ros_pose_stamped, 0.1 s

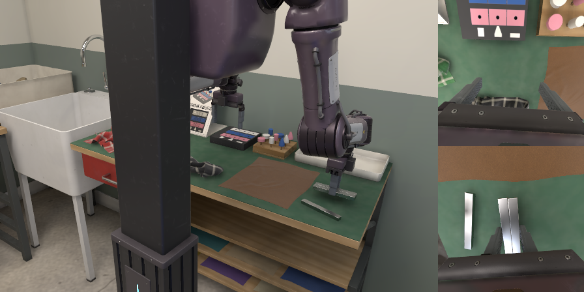R 459 -218 860, 0 1 -100, 100 7 0, 32. L 530 247 961, 0 0 -100, 0 -100 0, 110. Base. Camera -565 -488 1404, 76 53 -38, 58 -81 2
right_pose: {position: {x: 0.4586, y: -0.2179, z: 0.8602}, orientation: {x: -0.681, y: -0.733, z: -0.003, w: 0.002}}
right_gripper: {position: 0.0315}
left_pose: {position: {x: 0.5304, y: 0.2471, z: 0.9609}, orientation: {x: -1.000, y: 0.000, z: 0.001, w: 0.000}}
left_gripper: {position: 0.1100}
base: {forward: 0.0000, left: 0.0000, turn_left: 0.000}

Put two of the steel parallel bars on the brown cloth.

right_pose: {position: {x: 0.4477, y: -0.1825, z: 0.8684}, orientation: {x: -0.683, y: -0.730, z: -0.002, w: 0.002}}
right_gripper: {position: 0.0000}
left_pose: {position: {x: 0.5305, y: 0.2473, z: 0.9608}, orientation: {x: -1.000, y: 0.000, z: 0.001, w: -0.001}}
base: {forward: -0.0001, left: -0.0002, turn_left: 0.000}
